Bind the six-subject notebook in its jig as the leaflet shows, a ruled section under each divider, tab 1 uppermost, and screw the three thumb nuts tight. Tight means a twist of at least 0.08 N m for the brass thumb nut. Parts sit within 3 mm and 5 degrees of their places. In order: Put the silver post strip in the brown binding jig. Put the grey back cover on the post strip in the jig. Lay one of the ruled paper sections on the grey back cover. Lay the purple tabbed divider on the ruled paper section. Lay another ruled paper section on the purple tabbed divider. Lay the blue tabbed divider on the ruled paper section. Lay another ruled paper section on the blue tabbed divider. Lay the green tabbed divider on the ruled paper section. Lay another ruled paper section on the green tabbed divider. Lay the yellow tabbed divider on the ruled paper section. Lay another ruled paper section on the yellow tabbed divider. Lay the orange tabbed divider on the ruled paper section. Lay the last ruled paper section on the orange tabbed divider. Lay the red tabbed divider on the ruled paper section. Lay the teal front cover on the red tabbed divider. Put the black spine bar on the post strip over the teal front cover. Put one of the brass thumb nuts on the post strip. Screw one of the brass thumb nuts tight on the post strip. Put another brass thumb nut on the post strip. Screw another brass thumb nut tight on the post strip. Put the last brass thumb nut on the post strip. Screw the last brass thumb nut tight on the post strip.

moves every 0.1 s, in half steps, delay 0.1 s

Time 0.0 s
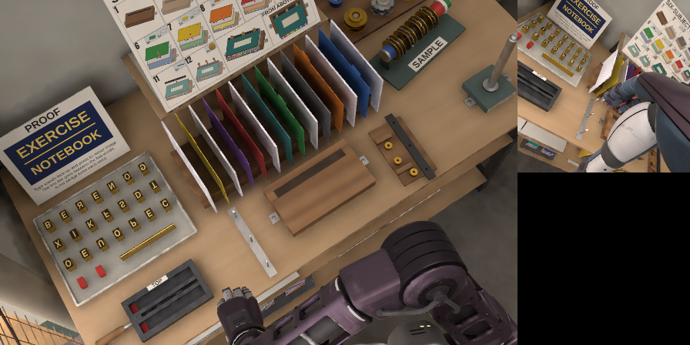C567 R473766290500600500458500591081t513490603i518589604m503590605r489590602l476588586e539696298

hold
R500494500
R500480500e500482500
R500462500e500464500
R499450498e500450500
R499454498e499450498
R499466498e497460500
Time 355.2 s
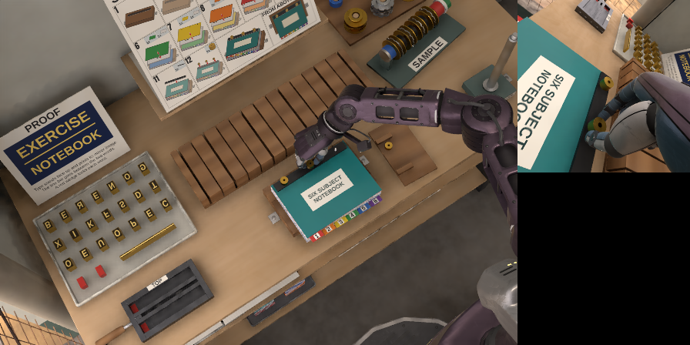C567 R505830390499600499408498461007t515528604i512558605m506537558r492534553l482533547e586768380

Rt489501500i510499500
Rt487505500i513495500
Rt491507500i509494500
Rt499509500i502492499
Rt507512499i496489498
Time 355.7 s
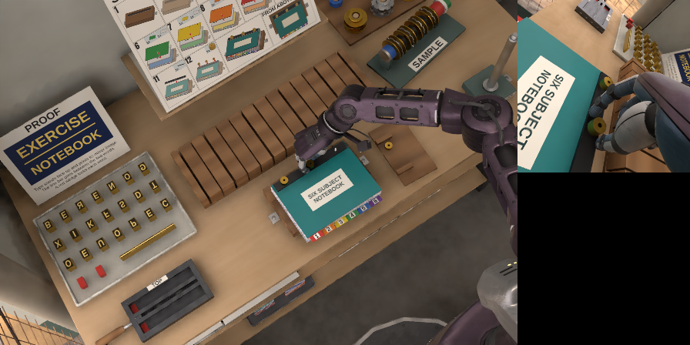C567 R505830390499600499408498461002t501531604i525554605m506537558r492534553l482533547e586768380

Rt511513497i494487496
Rt511508498i495491497
hold
Rt510508498i495491497
Rt510510496i495491496
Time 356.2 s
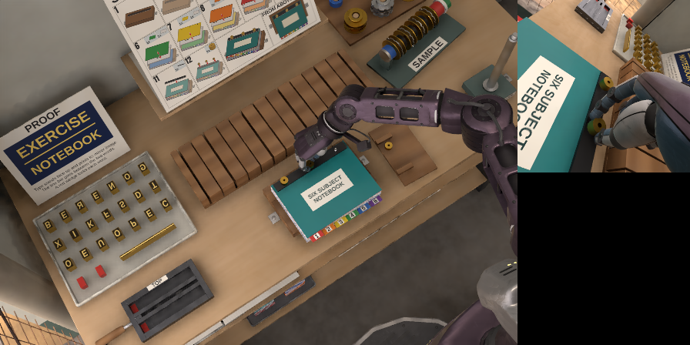C567 R505830390499600499408498461000t505534605i522552605m506537558r492534553l482533547e586768380

Rt511511496i495490496
Rt511512495i496489496
Ri497488496
Rt510514495i498488496
Ri499487496
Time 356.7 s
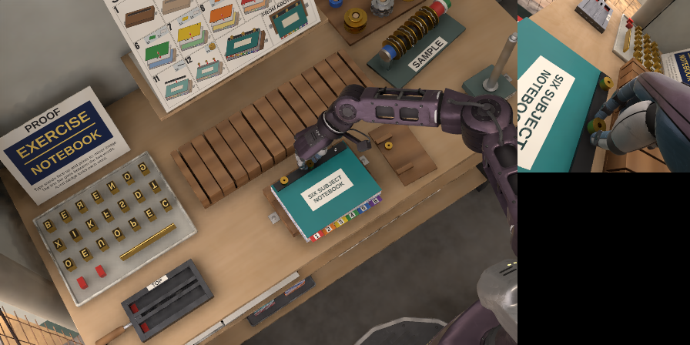C567 R505830390499600499408498461002t510531605i515555605m506537558r492534553l482533547e586768380

Rt504499500i498502500
Rt503496499i499505500
Rt501496499i499505500
Rt497497499i502503499
Rt491500500i508500500
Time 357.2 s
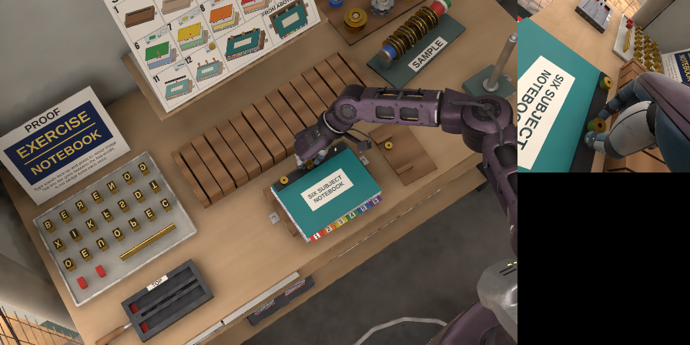C567 R505830390499600499408498461008t515527604i512559605m506537558r492534553l482533547e586768380

Rt487504500i512496500
Rt488506500i511494500
Rt495508500i504493500
Rt504511499i497490498
Rt510513498i494487497
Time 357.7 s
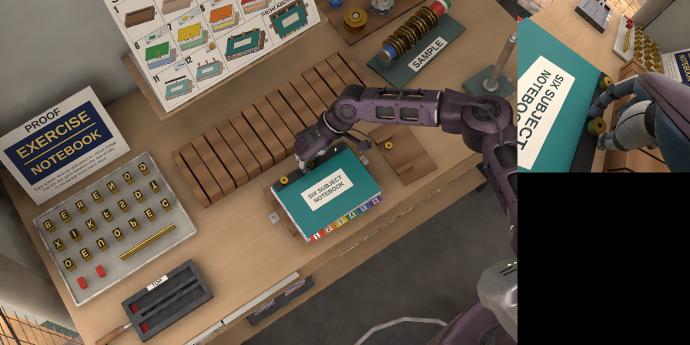C567 R505830390499600499408498461000t501533604i525553605m506537558r492534553l482533547e586768380

Rt512508498i495491497
hold
Ri496492497
Rt510509497i496491496
Rt510510496i496490496
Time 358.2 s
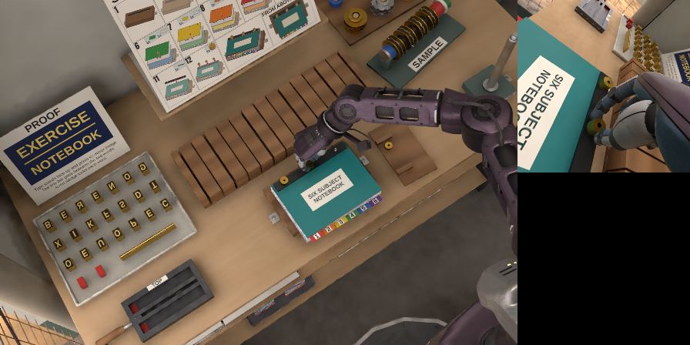C567 R505830390499600499408498461000t506533605i521553605m506537558r492534553l482533547e586768380

Rt510511495i496489496
Ri496488496
Rt509513495i496488496
hold
Rt504500500i498501500
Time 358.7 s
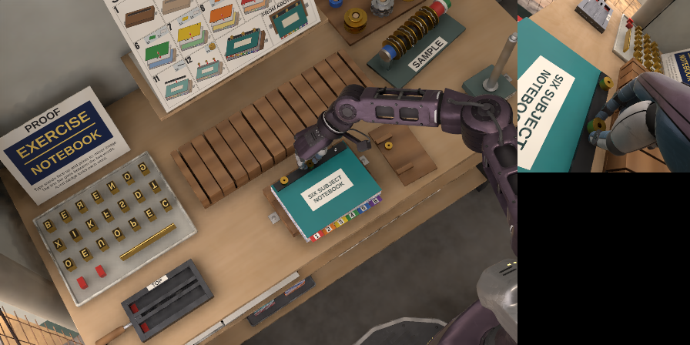C567 R505830390499600499408498461003t512531605i514555605m506537558r492534553l482533547e586768380

Rt502498499i499503500
Rt502496499i500505500
Rt499497500
Rt493498500i505502500
Rt488502500i511498500
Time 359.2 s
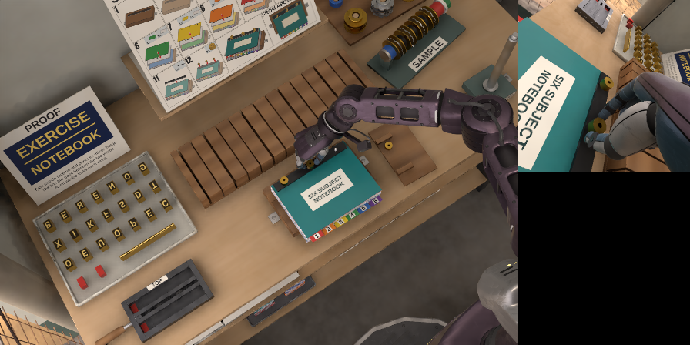C567 R505830390499600499408498461009t514527604i513560605m506537558r492534553l482533547e586768380

Rt487506500i512495500
Rt493507500i508493500
Rt501509499i500491499
Rt508512498i495488497
Rt510513497i494488496
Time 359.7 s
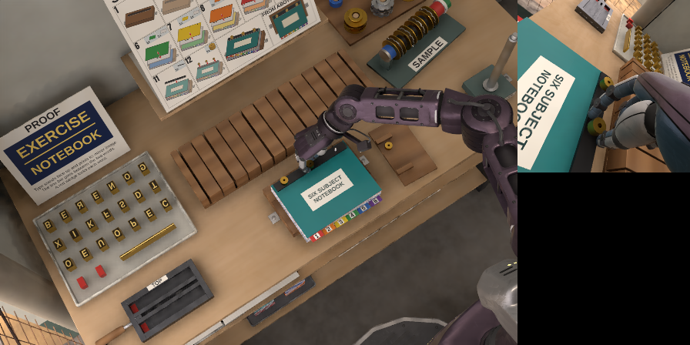C567 R505830390499600499408498461000t502533604i525553605m506537558r492534553l482533547e586768380

Rt511508499i496492497
Rt510508498i496492497
Rt511508498i496492497
Rt510509496i495491496
Rt510510496
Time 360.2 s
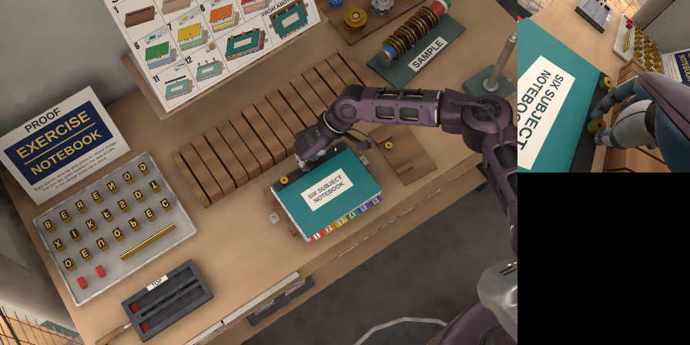C567 R505830390499600499408498461000t506533605i520553605m506537558r492534553l482533547e586768380

Rt511512495i496489496
Ri497488496
hold
Ri499487496
Rt504499499i498502500
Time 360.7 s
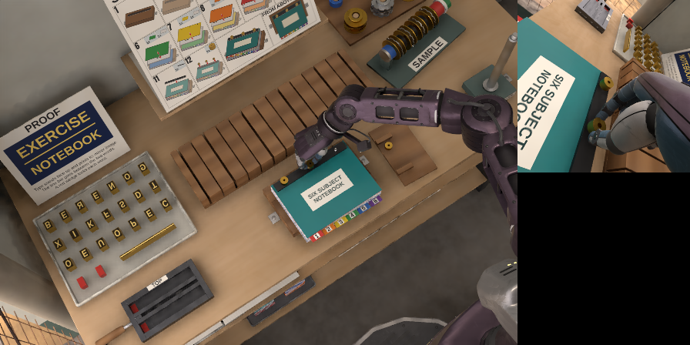C567 R505830390499600499408498461003t511531605i514555605m506537558r492534553l482533547e586768380

Rt503496499i498505500
hold
Rt496497500i503503500
Rt490500500i509499500
Rt486504500i512496500
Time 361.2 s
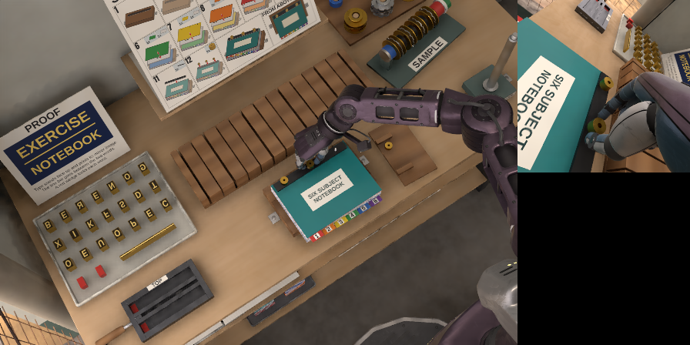C567 R505830390499600499408498461009t513527604i514560605m506537558r492534553l482533547e586768380

Rt490507500i510494500
Rt497509500i503493499
Rt506511499i497489498
Rt510513497i494487496
Rt511508498i495491497
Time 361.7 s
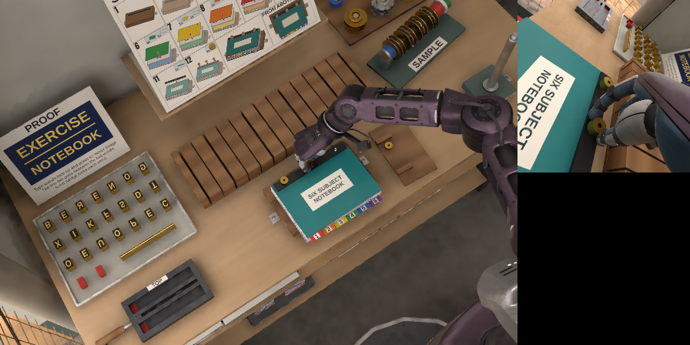C567 R505830390499600499408498461000t503535605i523551605m506537558r492534553l482533547e586768380

hold
Rt511508498i496492497
Rt511509497i496491497
Rt510510496i495490496
Rt510511495
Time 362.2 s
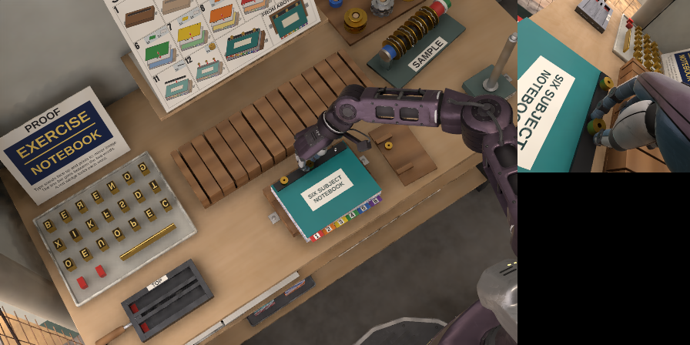C567 R505830390499600499408498461000t506533605i520553605m506537558r492534553l482533547e586768380

Rt510513495i496489496
Ri497488496
Rt509514495
Rt505500500i498501500
Rt503497499i499504500
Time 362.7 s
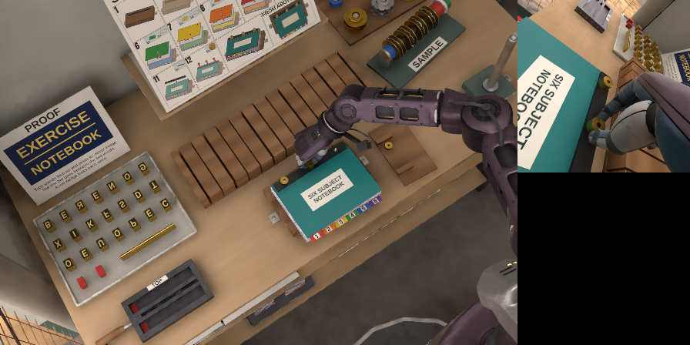C567 R505830390499600499408498461003t513531605i513555605m506537558r492534553l482533547e586768380

Rt502496499i500505500
Rt499497499i502503499
Rt493499500i507501500
Rt487503500i511497500
Rt487506500i511495500
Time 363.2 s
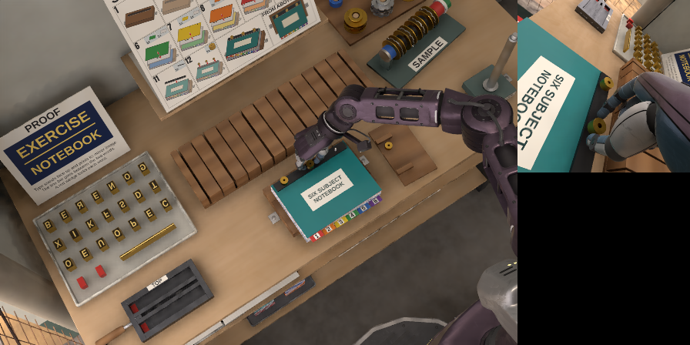C567 R505830390499600499408498461009t510527604i517560605m506537558r492534553l482533547e586768380

Rt494508500i506493500
Rt502510499i499491498
Rt509513498i494488497
Rt510512497i494488496
Rt511507499i496492498
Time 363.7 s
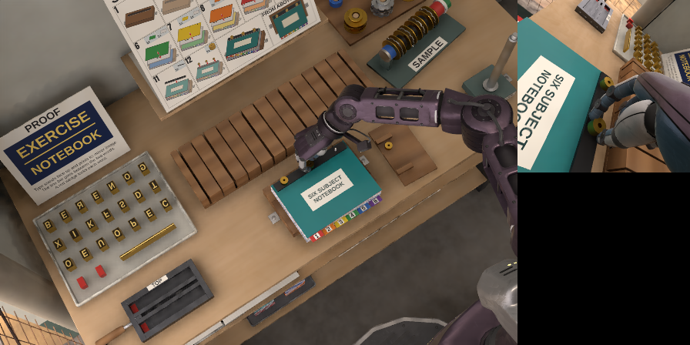C567 R505830390499600499408498461000t503535604i523551604m506537558r492534553l482533547e586768380

Rt511507498i496492497
Ri496491497
Rt510510496i495490496
R500500497t510511495
Rt510512495i496489496
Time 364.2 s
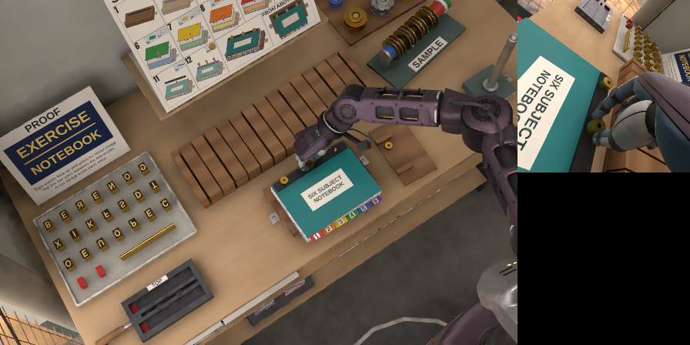C567 R505830390499600499408498461001t508532605i518554605m506537558r492534553l482533547e586768380

Rt509513495i497488496
hold
hold
Rt502498499i499503500
Rt501496499i499505500
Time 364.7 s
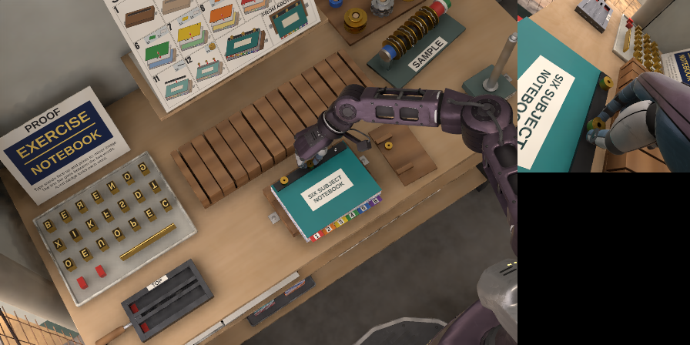C567 R505830390499600499408498461003t514531605i513555605m506537558r492534553l482533547e586768380

Rt500496499i500505500
Rt494498500i504503500
Rt489501500i510499500
Rt486505500i512495500
Rt491507500i509493500
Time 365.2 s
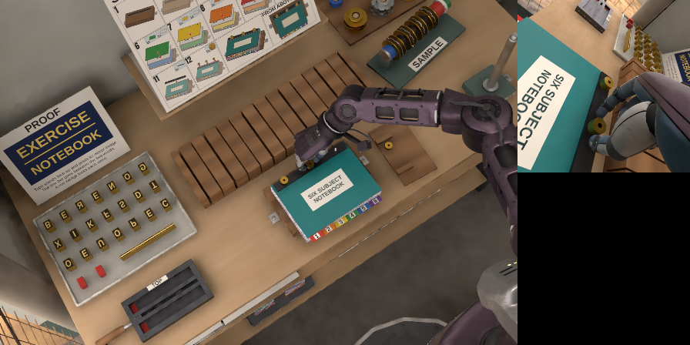C567 R505830390499600499408498461008t507527604i519559605m506537558r492534553l482533547e586768380

Rt499509500i502492499
Rt507512499i496489498
Rt511513497i494487496
Rt511508499i495492498
Rt511507498i496492497
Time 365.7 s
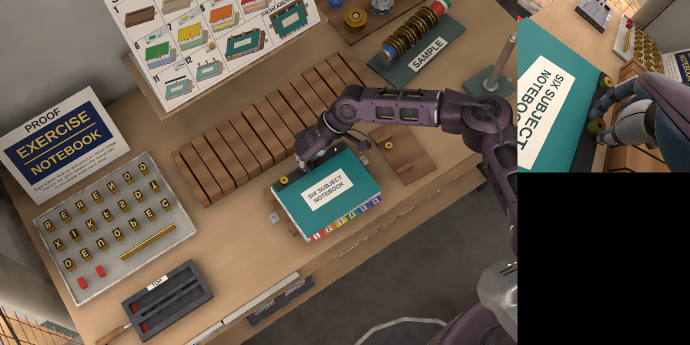C567 R505830390499600499408498461000t504535604i523551605m506537558r492534553l482533547e586768380

Ri496492497
Rt511509496i496491496
Ri495490496
Rt510511495
Rt510513495i496488496
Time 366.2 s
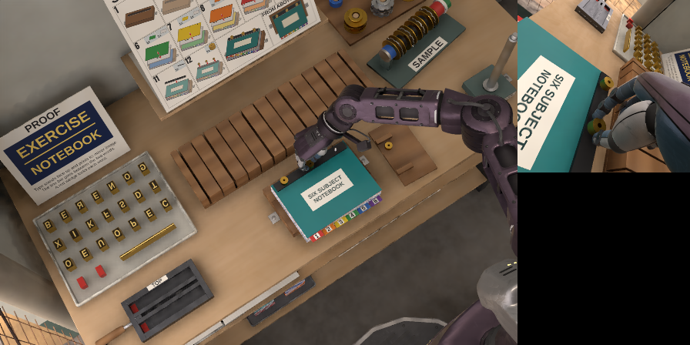C567 R505830390499600499408498461001t508532605i518554605m506537558r492534553l482533547e586768380

hold
hold
Rt504500499i498502500
Rt504497499i499504500
Rt502496499i499505500
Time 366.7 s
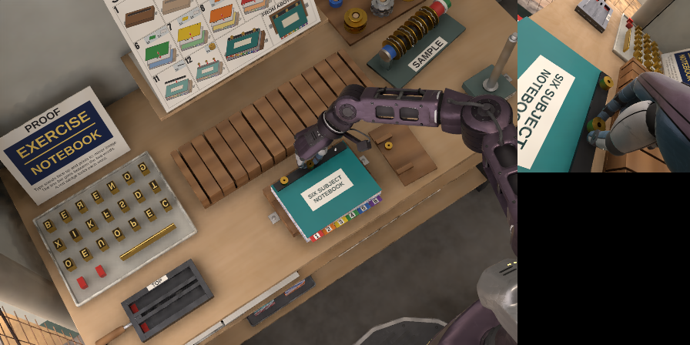C567 R505830390499600499408498461005t513529605i513556605m506537558r492534553l482533547e586768380

Rt497497500i502503500
Rt491500500i508500500
Rt487504500i512496500
Rt488506500i511494500
Rt495508500i504493499
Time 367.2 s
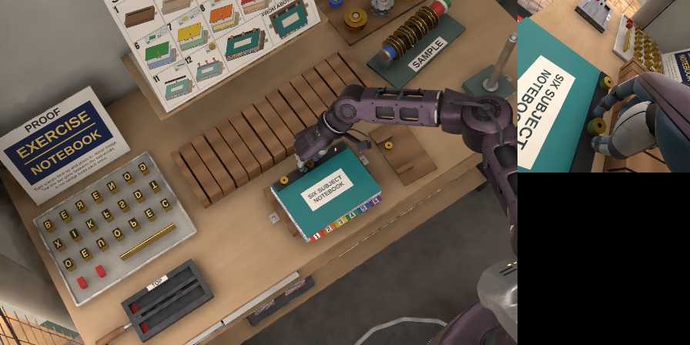C567 R505830390499600499408498461006t504528604i522557605m506537558r492534553l482533547e586768380

Rt504511499i498490498
Rt510513498i494488497
Rt512508499
Ri495492497
Rt511507498
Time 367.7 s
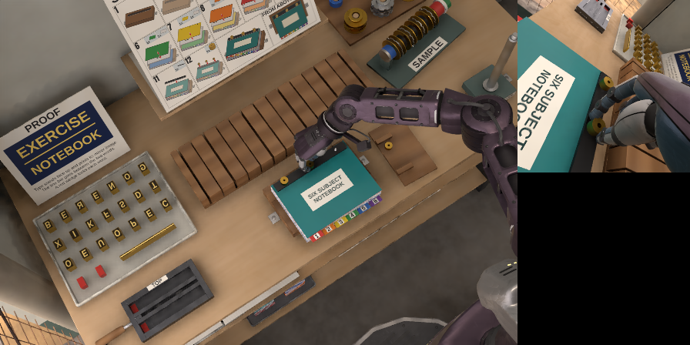C567 R505830390499600499408498461000t504535604i522552605m506537558r492534553l482533547e586768380

Rt511509497i496491496
Rt511510496i496490496
Rt510510495i496489496
Rt510511495i496488496
Rt509512495
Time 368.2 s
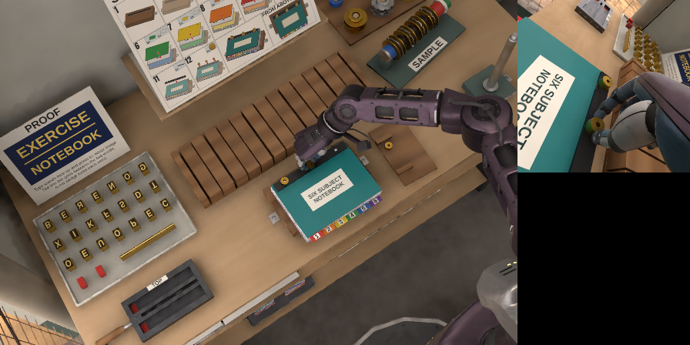C567 R505830390499600499408498461000t508533604i517554605m506537558r492534553l482533547e586768380

hold
Rt504499500i498501500
Rt504497500i499504500
Rt504495500i499505500
Rt500496500i500504500
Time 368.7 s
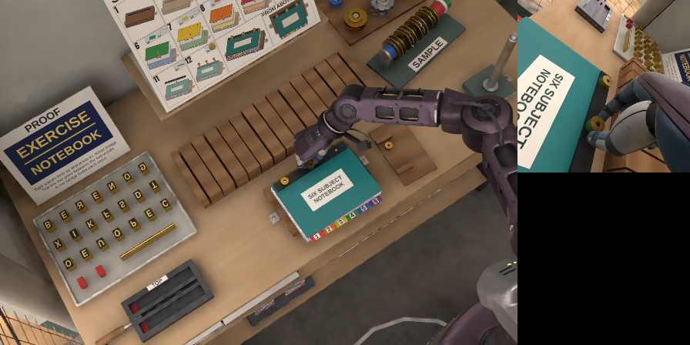C567 R505830390499600499408498461006t513529605i513557605m506537558r492534553l482533547e586768380

Rt493499500i505501500
Rt488502500i511498500
Rt487506500i512495500
Rt493507500i508494500
Rt501510499i500491499
